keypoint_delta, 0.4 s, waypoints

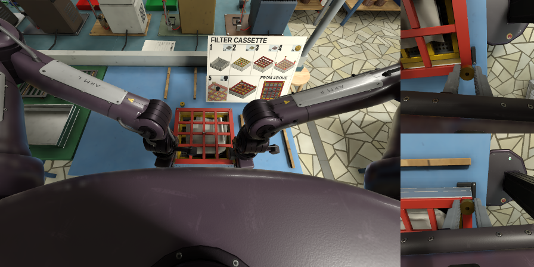R 142 583 153, 1 100 0, 6 0 -100, 23. L -110 582 155, 0 100 0, -20 0 -98, 23. Base. Camera 668, 0 91 42, 100 0 0

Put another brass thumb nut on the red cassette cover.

R499501501516499469482499528 L500501501492501532510501466 B500500500
